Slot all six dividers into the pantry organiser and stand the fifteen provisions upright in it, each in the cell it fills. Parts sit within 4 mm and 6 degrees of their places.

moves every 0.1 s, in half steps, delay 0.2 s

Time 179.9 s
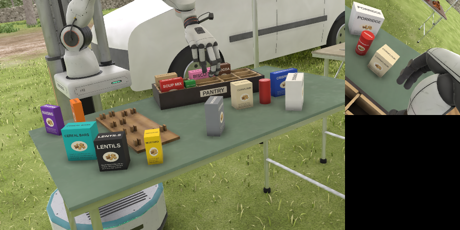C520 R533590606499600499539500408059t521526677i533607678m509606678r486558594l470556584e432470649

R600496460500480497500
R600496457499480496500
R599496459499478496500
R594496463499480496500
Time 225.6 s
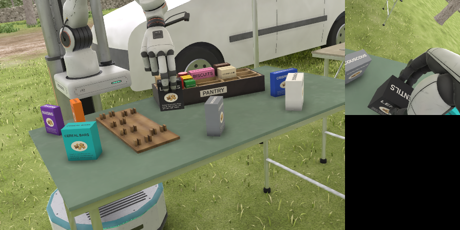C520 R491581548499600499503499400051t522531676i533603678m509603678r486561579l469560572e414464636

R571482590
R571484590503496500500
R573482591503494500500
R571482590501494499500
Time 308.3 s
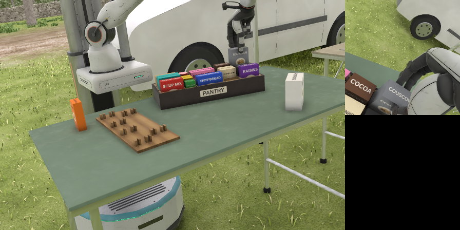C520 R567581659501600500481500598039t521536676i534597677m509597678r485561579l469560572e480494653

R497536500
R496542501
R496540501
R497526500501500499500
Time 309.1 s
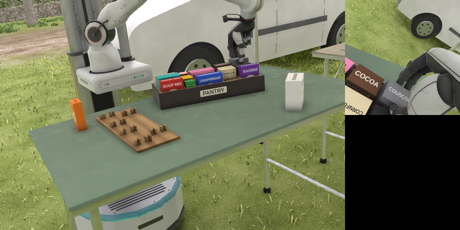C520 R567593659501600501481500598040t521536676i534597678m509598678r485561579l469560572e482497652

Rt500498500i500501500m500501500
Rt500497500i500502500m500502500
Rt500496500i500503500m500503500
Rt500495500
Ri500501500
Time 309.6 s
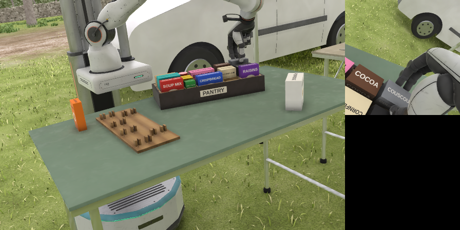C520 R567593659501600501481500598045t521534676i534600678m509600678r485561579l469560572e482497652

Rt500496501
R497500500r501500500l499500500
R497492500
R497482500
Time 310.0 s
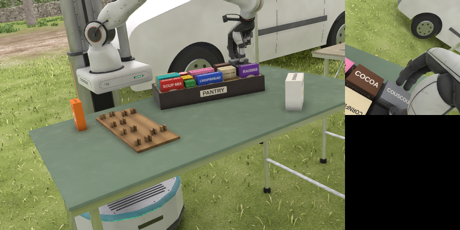C520 R567593659501600501481500598050t521531676i534602678m509602678r486561579l468560572e482497652

R497464500t501500500m500501500r500499502l501498503
R497454500499500501500i500501500r500495505l501499504
R497460500t500501500r499497508l502497507
R497472503l501499503
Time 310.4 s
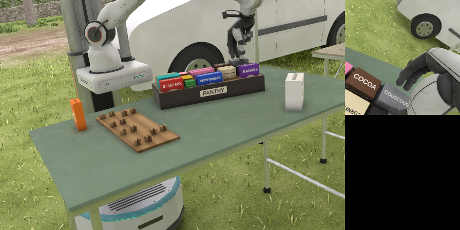C520 R567586659501600500481500598052t521529677i534602678m509603678r486559582l468558575e481496653

Rr500500504l502497505
R499494501r500500503l501498504
Rr500500503
R497498500r500500503l500500502
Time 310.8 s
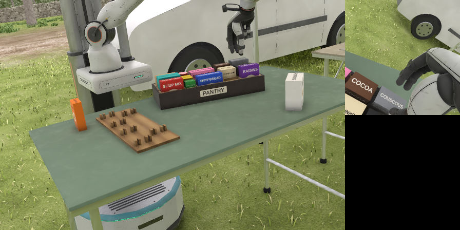C520 R567583659501600500481500598052t521530677i534603678m509603678r486557589l470555581e481495653

Rr500500503l500501502
Rr500500503
B500503500
B500513500
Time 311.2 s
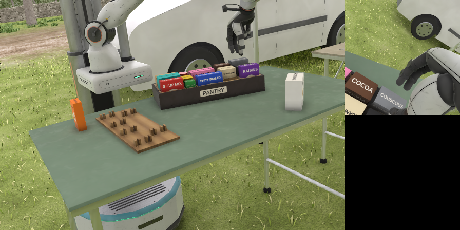C520 R567583659500600500481500598052t521530677i534603678m509603678r486557593l469555584e481495653

B500526500
R501500504499500501500 B500539500
B500550500
B500557500
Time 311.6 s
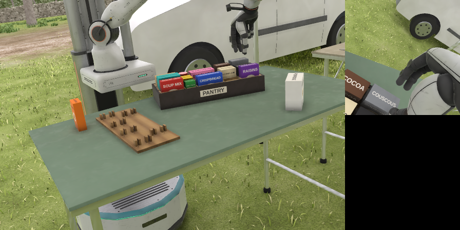C520 R576583664501600500481500598052t521530677i534603678m509603678r486557594l469556584e490495658

B500560500
B500559500
B500556500
B500549501
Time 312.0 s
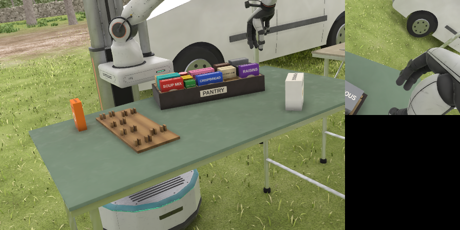C520 R599583677500600500481500598052t521530677i534603678m509603678r486557594l469556584e513495671

B500540501
B500528500
B500514500
hold
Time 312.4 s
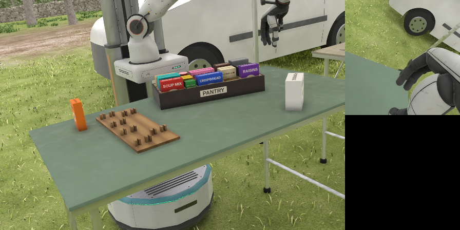C520 R615583686500600500481500598052t521530677i534603678m509603678r486557594l469556584e528495680

hold
hold
hold
hold
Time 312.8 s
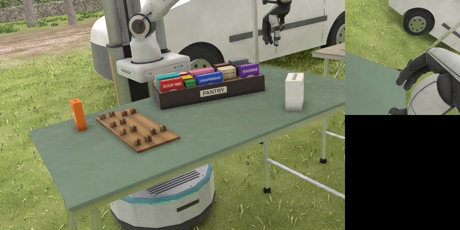C520 R615583686500600500481500598052t521530677i534603678m509603678r486557594l469556584e529495680

hold
hold
R503498489500510500500t500502500i500498500m500497500
R511498473500524500500t500505499m500497499r500500499
R520498448500542500500t500502500i500499500m500498500r500500501
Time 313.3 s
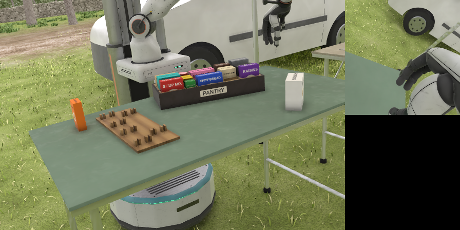C520 R615583686500600500481500598052t521530677i534603678m509603678r486557594l469556584e529495680

R526500429501558499500t500504499i500499500m500498499r500500499
R526500409500566497500t501509499i499496500m500495499r500501496l501501497
R522498399500568497500t500499500i500499500m500501500r500500501l501500500
R515496394499568496500t500496501i500501500m500502501r500500502
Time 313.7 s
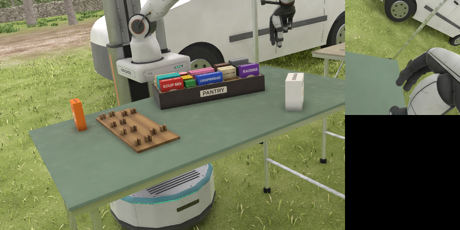C520 R621583674499600500517500599044t521534676i534601678m509600677r486557593l469556584e526494673

R506498393499562496500
R497498390499558496500
R489498389497556497500
R479498391497552497500
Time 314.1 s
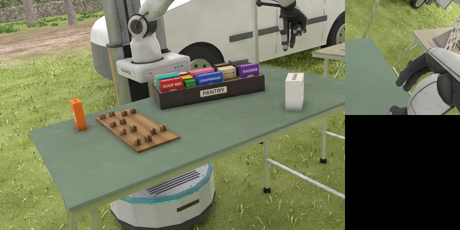C520 R624584651499600501561500579047t521533677i534601678m509601678r486557594l470556584e519490665

R473496393497548497500
R466498394497544497500
R459498396499542499500
R452498400499540499500
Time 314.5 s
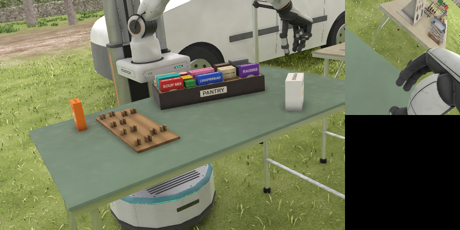C520 R620584627500600501587500550047t521533677i534601678m509601678r486557594l470556584e512486660

R446498400497538500500
R443496405497536500500
R439498406497536500500
R434498411497534500500
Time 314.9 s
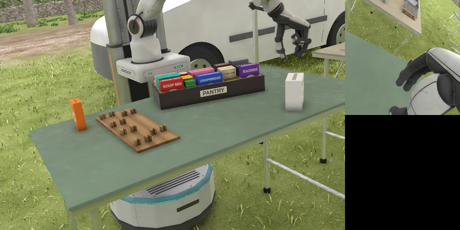C520 R610584605500600501597500522047t521533677i534601678m509601678r486557594l470556584e505483655

R429498413497532500500
R424498415497532500500
R421498417499530501500
R419498423499530501500
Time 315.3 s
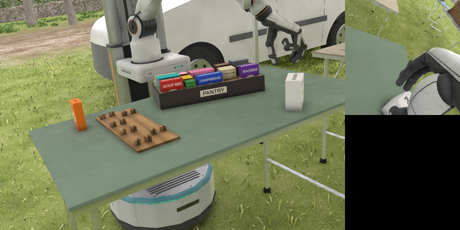C520 R596584585501600501600499497047t521533677i534601678m509601678r486557594l470556584e498480652

R417500427499528501500
R414498430499528501500
R411498433499528501500
R410498437499526501500
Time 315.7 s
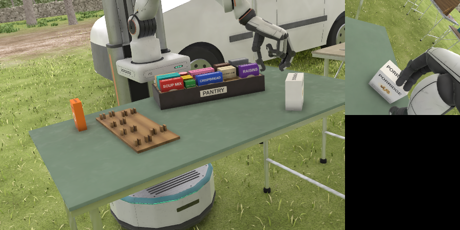C520 R578584568501600501597499475047t521533677i534601678m509601678r486557594l470556584e490478649

R407500440499526501500
R405498444499526501500
R401498448499526501500
R402500452499526501500
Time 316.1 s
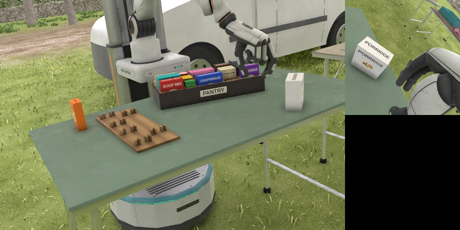C520 R558584554501600501589499455047t521533677i534601678m509601678r486557594l470556584e483476648

R401500456500526503500
R399498458500526503500
R395498462499526501500
R393500466499526501500
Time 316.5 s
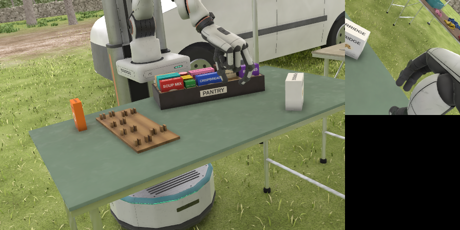C520 R537585543501600501578500438047t521533677i534601678m509601678r486557594l470556584e475475647

R395498470500526503500
R395500476500526503500
R393500480499526501500
R391500484499526501500
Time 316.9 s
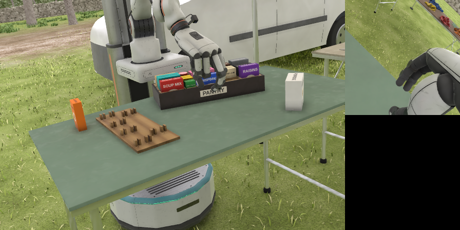C520 R514585536501600501564500423047t521533677i534601678m509601678r486557594l470556584e468473648

R391498487500528503500
R391500493500528503500
R390500497500528503500
R392498503500530503500
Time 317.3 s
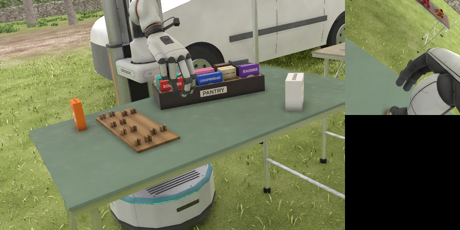C520 R490585532501600500547500411047t521533677i534601678m509601678r486557594l470556584e461471650

R394498507500530503500
R394500513500532503500
R389500517500534503500
R393500524501534501500
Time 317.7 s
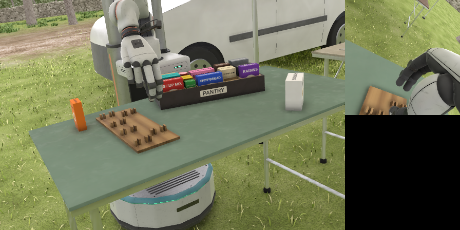C520 R466585532501600500525500403047t522533677i534601678m509601678r486557594l470556584e455469653

R405500524501530501500
R442498517500518503500
hold
R500498503501502504500
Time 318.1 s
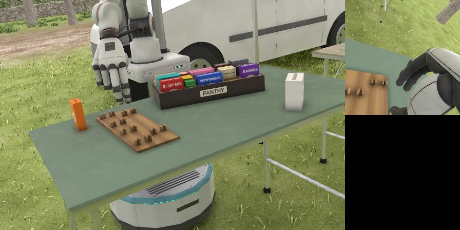C520 R444585537502600500501500400047t521533677i534601678m509601678r486557594l470556584e451467657

hold
hold
R466498516500514500500
R429498529500528500500
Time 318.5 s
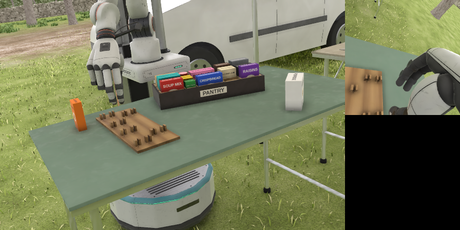C520 R443585537500600500499500400047t522533677i534601678m509601678r486557594l470556584e452467657

R418498536500532500500
R428500535500530500500
R438500534500528503500
R444500534500526503500
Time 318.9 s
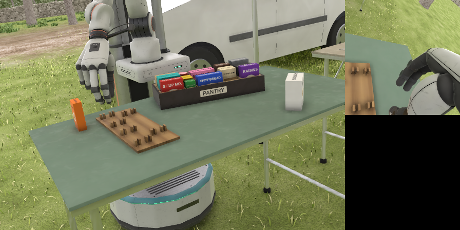C520 R429585543501600500480500402047t522533677i534601678m509601678r486557594l470556584e449465661

R448500535501526501500
R448498535501528501500
R451500538501528501500
R454500541501528501500
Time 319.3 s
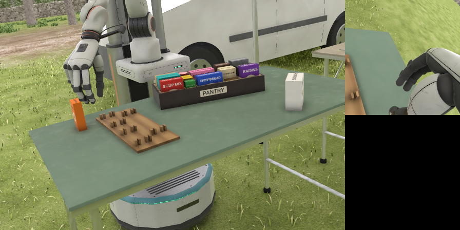C520 R417586550501600500460500408047t522533677i534601678m509601678r486557594l470556584e448463665

R454500544501532501500
R452500548503536503500
R450500555503542503500
R449500562501548501500
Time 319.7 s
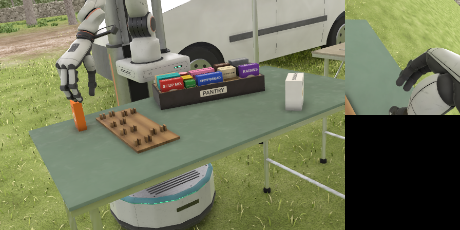C520 R407586559501600499440500420047t522533677i534601678m509601678r486557594l470556584e448462669

R453506567501550501500
R460512563501548501500
R473516545503536503500
R485518528504520502500
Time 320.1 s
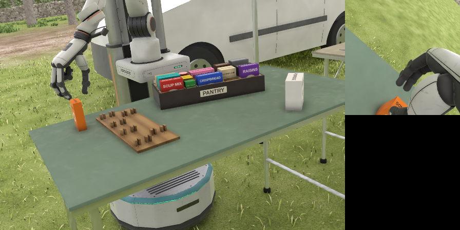C520 R396587572501600499416500446047t522533677i534601678m509601678r486557594l470556584e449460673

R495512513503508500500
hold
hold
R501498501501500501500
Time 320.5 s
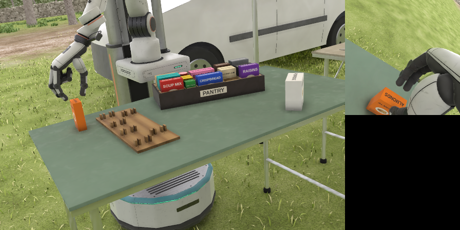C520 R393590577501600500409500458047t522533677i534601678m509601678r486557594l470556584e448461672

hold
R500502500
R500506500
R501512501
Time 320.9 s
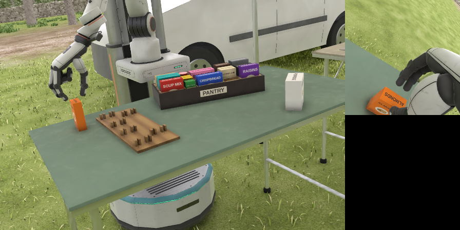C520 R393590577500600500409500458047t522533677i534601678m509601678r486557594l470556584e448461671

R501518501
R501524501t500501500
R501526501t500506499i500498500m500497499r500500499
R501520501t500503500i500499500m500497500r499500500
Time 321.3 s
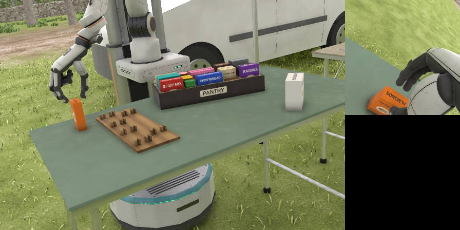C520 R393593577500600501409500458047t522533677i534601678m509601678r486557594l470556584e447462669

R500514500t500503500m500498500r500500499
Rt500508498i500496499m500496499r500500497l500500498
R501502501t499500500i500501500m500499500r501500500l500500501
Rt500505499i500497500m500497499r500500499l500500499
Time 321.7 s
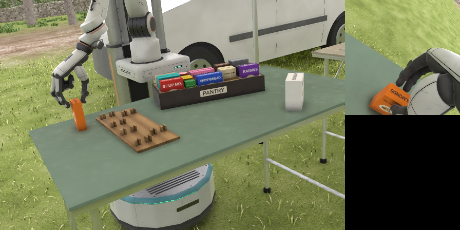C520 R393597577500600501409500458041t522537676i534599678m509598678r486557593l470556584e447463666

Rt501508499i499496500m500495499r500500496l501501496
Rt501515497i499492499m500492498l501501496
Rt501513497i499493499m500493498r500500496l501501496
Rt501513497i500493499m499492498r500501496l501501497
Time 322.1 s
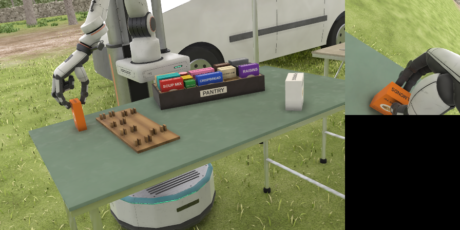C520 R393598577500600500409500458030t522543675i533595677m509594677r486557590l470556581e447463666

R500494500m499491498r500501496l500501497
R501486501t501514496i500493498r500501496l500501497
R510470504500498500500t500515496i499492498m500491497r499501496l500501497
R525452506500494500500m500491497r499501496l500501497
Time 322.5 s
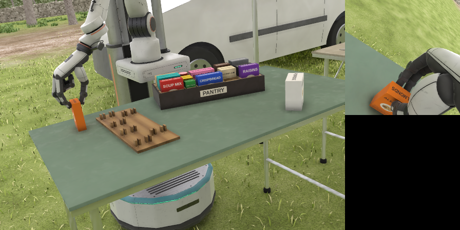C520 R393597577500600500409500458028t522544676i533593678m509593677r486558585l470558577e447463667

R548442510500488500500
R572442515500482500500t501516496r500502498l500501498
R589448518500478500500
R599458520501476499500
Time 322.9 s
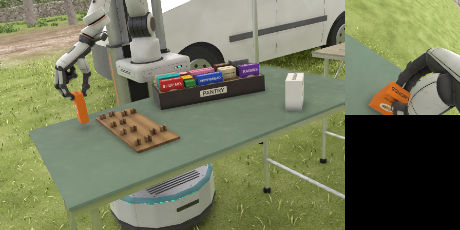C520 R400587578500600500412500452028t522544676i533593677m509592677r486559581l469559574e452459679

R603464521501474499500r499502499
R606468521501474499500
R604470522502474496500
R603470521502474496500
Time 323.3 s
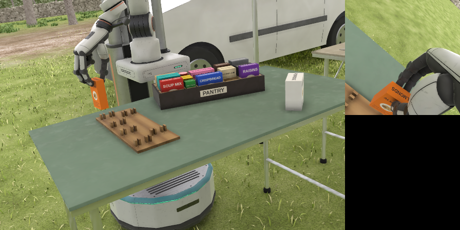C520 R422578582498600500422498437028t522544676i533593678m509592678r486561580l469560573e457456694

R603470521502476496500
R605470524503476497500
R604472525503476497500
R604472525502476496500
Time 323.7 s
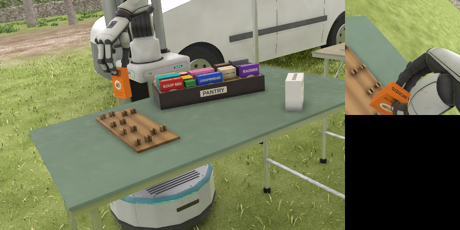C520 R445571587498600499435499424028t522544676i533593678m509592678r485561579l469560572e457457707

R604472525502476496500
R604474528502476496500
R603478530503476497500
R602484532503476497500
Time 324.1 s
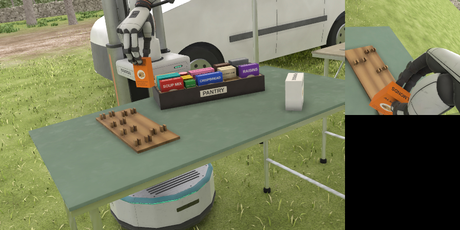C520 R467565592498600499450498414028t522544676i533593678m509592678r485561579l469560572e452458714

R604490534503476497500
R604494537503476497500
R602498538503474494500
R602498538503474494500
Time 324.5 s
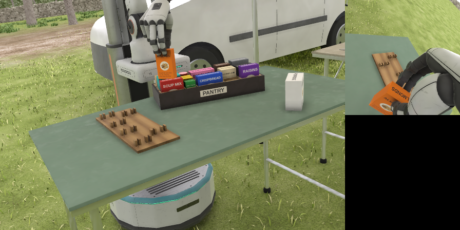C520 R490562600498600499466498406028t522544676i533593678m509592678r485561579l469560572e447458714

R601498539503476497500
R602496544503476497500
R601498545503474497500
R601498545503474497500
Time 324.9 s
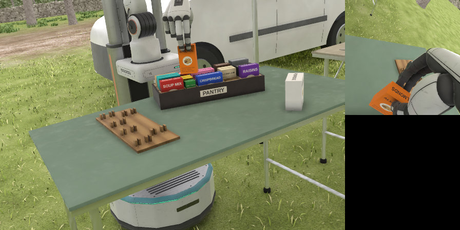C520 R512561608498600499484499401028t522544676i533593678m509592678r485561579l469560572e446458709

R601498545502474496500
R601498545502474496500
R595500545503474497500
R585504540503476497500
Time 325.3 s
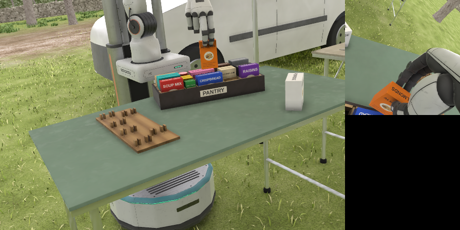C520 R534561618499600499503499400028t522544676i533593678m509592678r485561579l469560572e450457703

R566510531502482496500
R542514518502488496500
R518512508
R504504502501498499500
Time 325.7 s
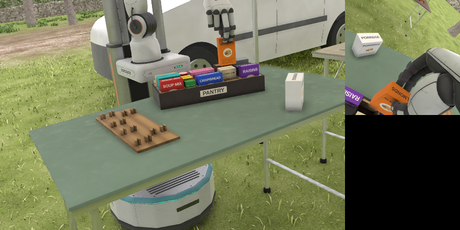C520 R551563626499600500518500402028t522544676i533593678m509592678r485561579l469560572e456456699

hold
hold
hold
hold
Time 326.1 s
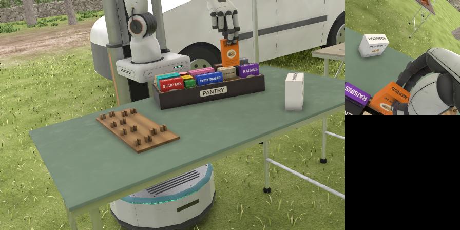C520 R553564627499600500520500402028t522544676i533593678m509592678r485561579l469560572e457456699

hold
R500498497
hold
hold
hold
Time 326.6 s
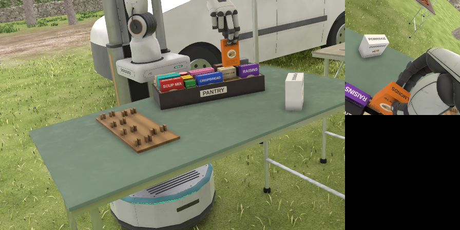C520 R553564626499600500520500402028t522544676i533593678m509592678r485561579l469560572e457456698

R497500503499498499500
hold
R496502504499498501500
R496508504499496501500
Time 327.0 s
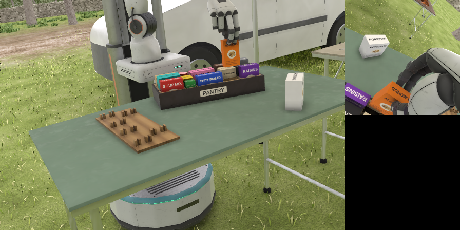C520 R553564627500600500521500402028t522544676i533593678m509592678r485561579l469560572e457456699

R496518504499496501500
R497528503499498501500
R499540501
R499548501
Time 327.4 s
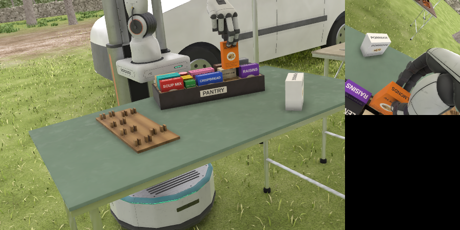C520 R552568627498600498523499403028t522544676i533593678m509592678r485561579l469560572e458456698

R497544500
R497534500
R497524500
R497516500t500516495i499494498m500490496
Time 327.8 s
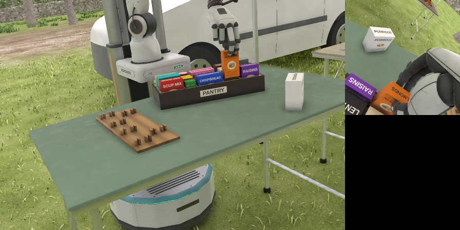C520 R552578627498600499523499403028t522544676i533593678m509592678r485561579l469560572e463456696

R497508500
R497504500
hold
hold
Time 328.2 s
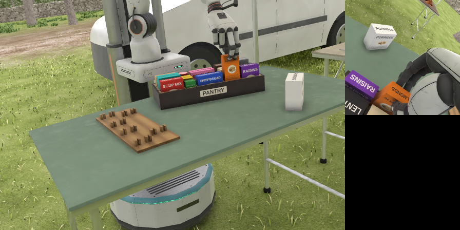C520 R552581627498600498523499403027t522544676i533593677m509592677r485561579l469560572e465457695

hold
R500502500
R500510500
R497524500
R497534500
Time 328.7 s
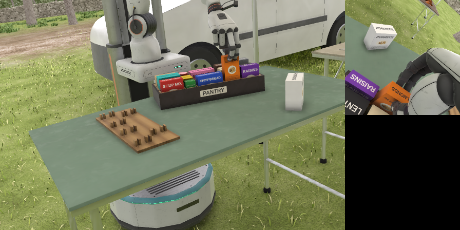C520 R552582627498600498523499403027t522544676i533593677m510592677r485561579l469560572e466457694

R497540500500500500500
R497542500
R499530501500500500500
R499514501t500512497i500496500m499493498
